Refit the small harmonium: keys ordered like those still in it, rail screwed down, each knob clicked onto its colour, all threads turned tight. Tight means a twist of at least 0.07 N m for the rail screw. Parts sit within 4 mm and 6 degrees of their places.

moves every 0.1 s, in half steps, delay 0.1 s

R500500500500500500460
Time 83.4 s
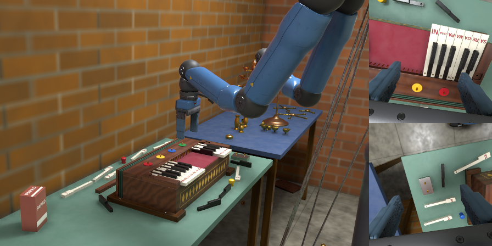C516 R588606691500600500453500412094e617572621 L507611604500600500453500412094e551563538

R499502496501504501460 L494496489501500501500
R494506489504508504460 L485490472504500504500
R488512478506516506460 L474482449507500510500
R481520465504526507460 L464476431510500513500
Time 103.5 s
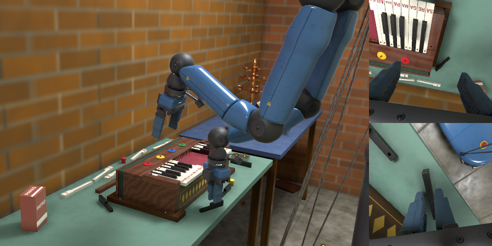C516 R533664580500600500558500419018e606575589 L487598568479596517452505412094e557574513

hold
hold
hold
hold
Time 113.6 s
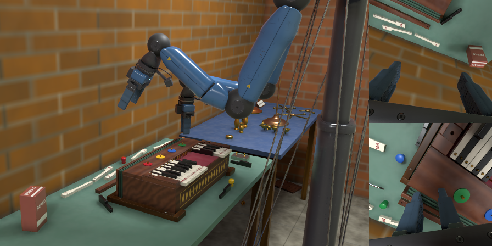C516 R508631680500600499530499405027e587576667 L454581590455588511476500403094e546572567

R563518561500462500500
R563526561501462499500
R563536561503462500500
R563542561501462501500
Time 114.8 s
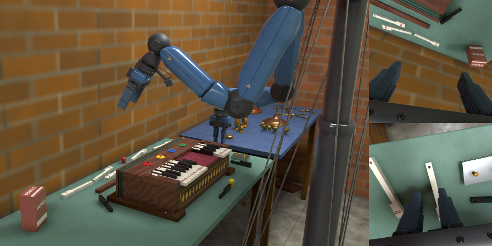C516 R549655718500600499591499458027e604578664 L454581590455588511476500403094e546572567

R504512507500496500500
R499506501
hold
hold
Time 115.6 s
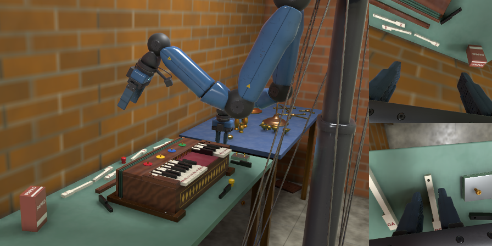C516 R552662721500600499593500462027e603578665 L454581590455588511476500403094e546572567

R501530499
R500522500500502500500
R500512500
R500504500
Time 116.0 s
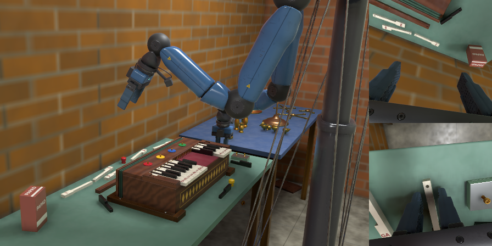C516 R552668721500600500592500461027e602578666 L454581590455588511476500403094e546572567

hold
R500500500
hold
R500500500500500500473
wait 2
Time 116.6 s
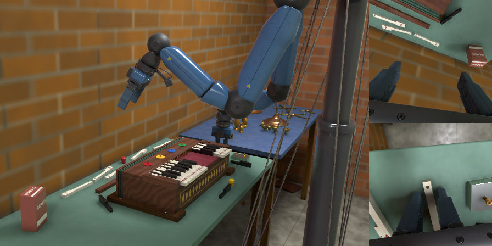C516 R552668721500600500592500461027e601578666 L454581590455588511476500403094e546572567

hold
hold
hold
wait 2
R500488500
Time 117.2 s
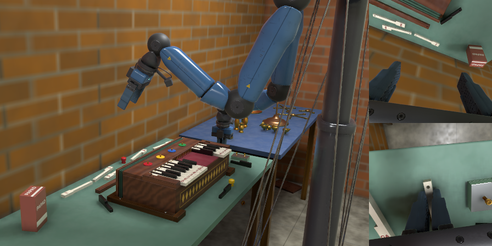C516 R552668721500600500592500461011e601578667 L454581590455588511476500403094e546572567

R499472499
R497456494500496500500
R494442486500494500500
R490428473500490500500
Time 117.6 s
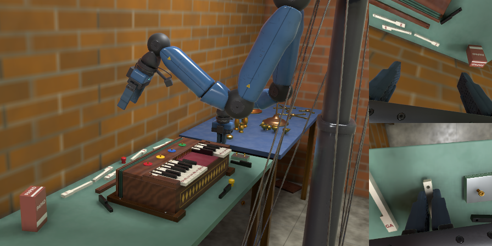C516 R551661720500600500593500463011e603578665 L454581590455588511476500403094e546572567

R482416463500484500500
R480412455500482500500
R477412449499480499500
R472424442499476499500
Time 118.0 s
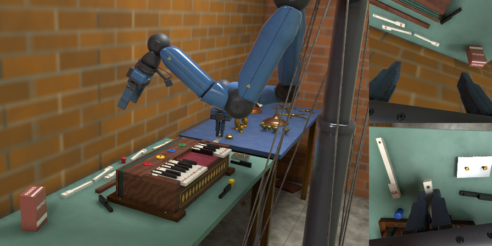C516 R547642711500600501597500474011e608577660 L454581590455588511476500403094e546572567

R469440434499472499500
R465462424497468500500
R459480416499466501500
R458492412499464501500
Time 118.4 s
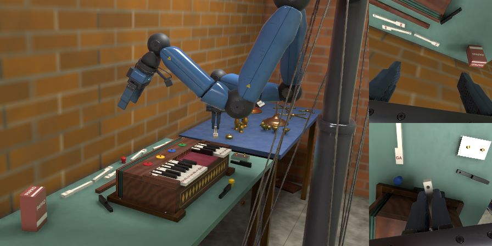C516 R541631698500600501600500493011e611577660 L454581590455588511476500403094e546572567

R456498410497462500500
R456500410499462499500
R456500410500464500500
R455502412499464501500
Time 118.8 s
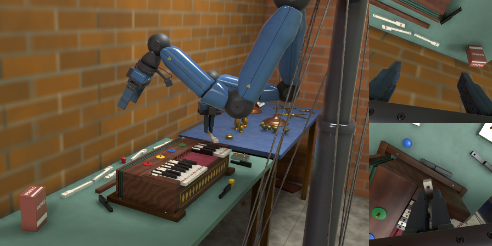C516 R531630679501600501598499521011e610577663 L454581590455588511476500403094e546572567

R456502410497462500500
R456500410497462500500
R456500410499462501500
R455502409499462501500
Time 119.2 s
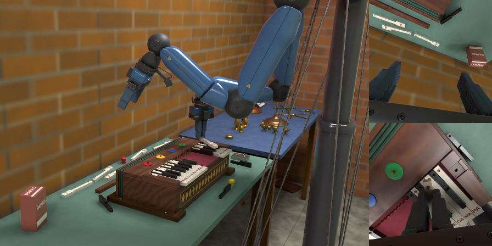C516 R521630657500600501586500551011e601578664 L454581590455588511476500403094e546572567

R456502410500464500500
R456500410499464499500
R456500410497464500500
R458500412499464501500
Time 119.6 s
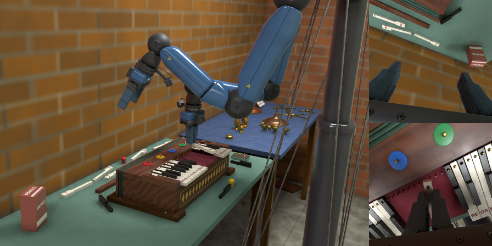C516 R511630637500600501568499573011e589576660 L454581590455588511476500403094e546572567

R461502417500466500500
R469506434500472500500
R478510454499480501500
R488512478499490501500
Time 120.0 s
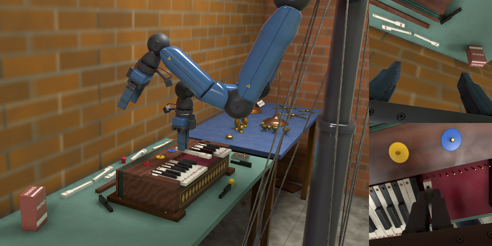C516 R503631621500600501549499587011e577573653 L454581590455588511476500403094e546572567

R496512493
R500508500
hold
hold
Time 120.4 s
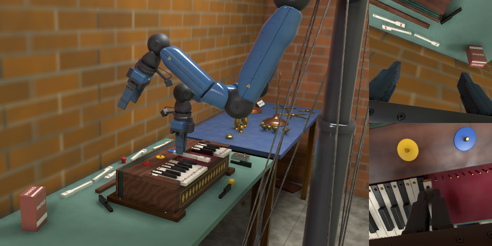C516 R502634619500600500547500588011e575572651 L454581590455588511476500403094e546572567

hold
R501506499499498499500
R501512499
R500516500
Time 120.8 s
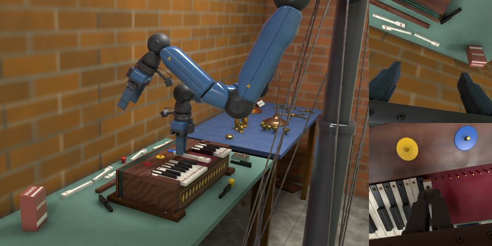C516 R502635619500600500546500589011e575572652 L454581590455588511476500403094e546572567

R500518500
R500518500
R500514500
R500510500501502501500
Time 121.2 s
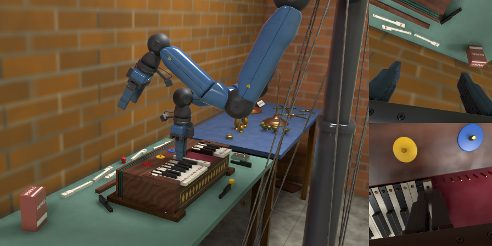C516 R502639619500600500546500589011e574572651 L454581590455588511476500403094e546572567

R501506499503504506500
R501504499
hold
hold
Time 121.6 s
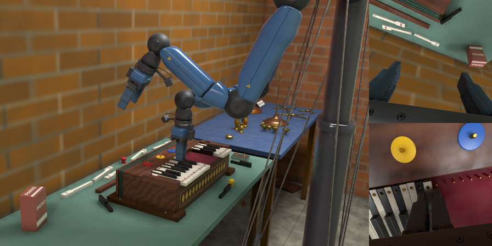C516 R502640618498600501548500588011e575572651 L454581590455588511476500403094e546572567

hold
R500500500501500501510
R500500500501500501504
hold
hold
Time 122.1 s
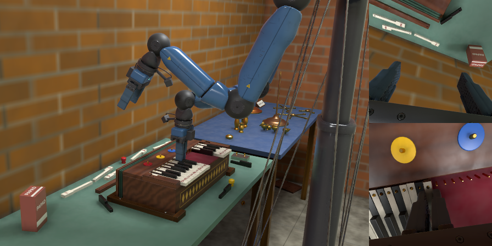C516 R502640619497600502548500588011e575572651 L454581590455588511476500403094e546572567

hold
hold
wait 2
R500484500
R500470500
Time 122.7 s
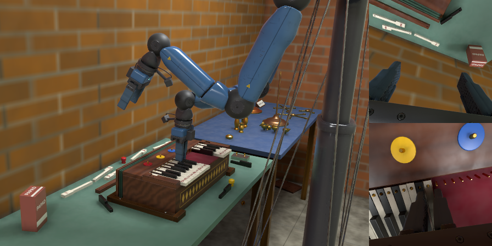C516 R502640618497600502548500588015e575572651 L454581590455588511476500403094e546572567

R500466500
R500468500500506500503
R500480500497540500500
R500494500497574500500
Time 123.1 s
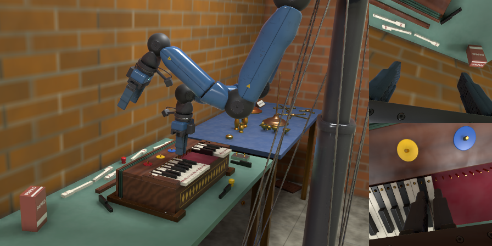C516 R502633618497600502549500587015e576572652 L454581590455588511476500403094e546572567

R500500500497588500500
R500500500499590501500
R501500501499590501500
R501500499497592500500
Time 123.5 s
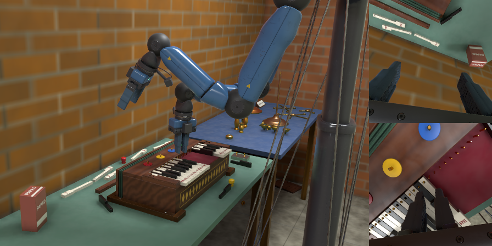C516 R502633619497600501591502542018e576572652 L454581590455588511476500403094e546572567

R500500500496592501500
R500500500497590503500
R500500500499590501500
R500498500497590500500
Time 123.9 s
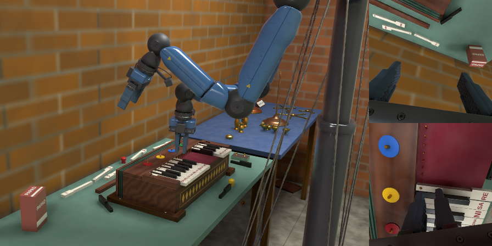C516 R502633618497600501596503473018e576572652 L454581590455588511476500403094e546572567

R500498500497590500500
R503500503497586500500
R510498515496560501500
R520494534496532501500
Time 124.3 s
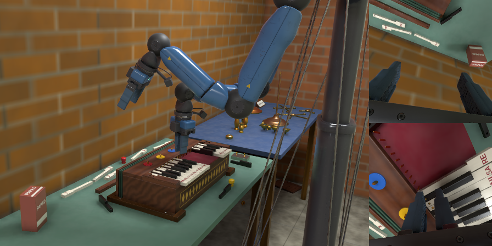C516 R502633619498600501557502418018e576572652 L454581590455588511476500403094e546572567

R532494556493524502500
R541496570492528503500
R545498577490532502500
R545498580490534502500
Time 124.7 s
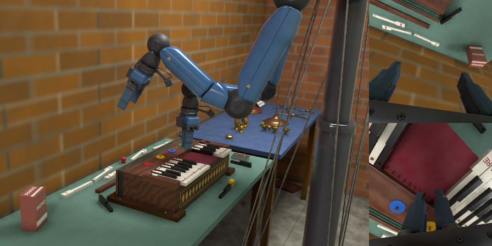C516 R508632630496600497536499407018e586576658 L454581590455588511476500403094e546572567

R545500580492534500500
R546500579490534499500
R546498579490534499500
R545498580490534499500
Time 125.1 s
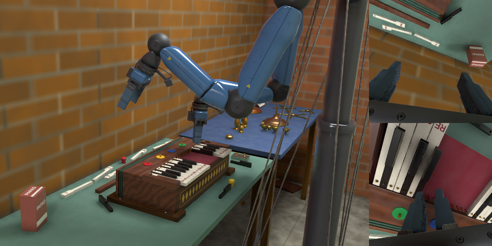C516 R519631648494599490510491401018e602578664 L454581590455588511476500403094e546572567

R545502580489534497500
R546504581490534496500
R545508580490534496500
R544518576490532496500
